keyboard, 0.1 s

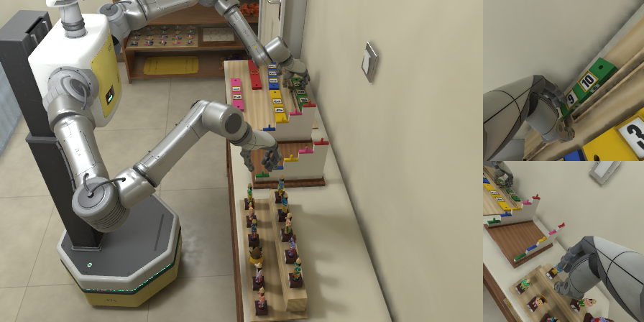R 58 810 850, 0 100 0, 91 0 41, 28, tips 15 29 134, 25 72 135, 6 73 135, -11 73 131. L 240 998 1552, -9 95 30, -99 -6 -10, 55, tips 13 -15 134, 25 -87 136, 6 -86 136, -11 -87 131. Base. Camera 1045, 1 68 73, 100 -1 0

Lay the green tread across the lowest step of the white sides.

L> d4 r3 w3 k3 l1 x1
